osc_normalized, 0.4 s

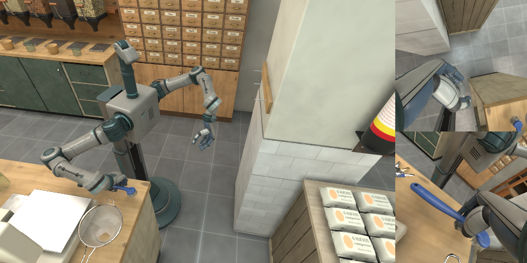R 202 -401 980, 1 -1 -100, -26 96 -2, 7, tips 15 36 121, 21 61 123, 4 56 122, -13 55 119, -27 65 107. L 494 -93 1118, -46 -65 -61, -57 -31 76, 44, tips 15 -18 122, 21 -77 123, 4 -77 123, -12 -78 120, -27 -80 107. Camera 784 -766 1897, -29 67 -68, 91 42 2

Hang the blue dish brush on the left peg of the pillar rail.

[0.027, 0.025, 0.006, -0.003, -0.013, 0.041, 1.00, 0.000, 0.000, 0.000, 0.000, 0.000, 0.000, 0.000, 0.000, 0.000, 0.000, 0.000, 0.000, 0.000, 0.000, 0.000, 0.000, 0.000, 0.000, 0.000, 0.000, 0.000, 0.05, 0.000, 0.000, 0.000, 0.000, 0.000, 0.000, 0.000, 0.000, 0.000, 0.000, 0.000, 0.000, 0.000, 0.000, 0.000]
